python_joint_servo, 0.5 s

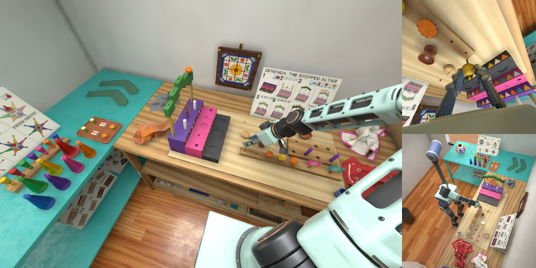R joints 45 43 44 124 -7 13 -65, 487 64 124, 24 40 -88, -86 50 -1, 34. Torso joints 442. Base. Camera -8 158 751, 59 19 -79, 30 -95 0
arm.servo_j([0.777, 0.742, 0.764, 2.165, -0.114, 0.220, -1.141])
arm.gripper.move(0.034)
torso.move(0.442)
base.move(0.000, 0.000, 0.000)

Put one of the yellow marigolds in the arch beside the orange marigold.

arm.servo_j([0.786, 0.637, 0.836, 2.164, -0.060, 0.290, -1.084])
arm.gripper.move(0.031)
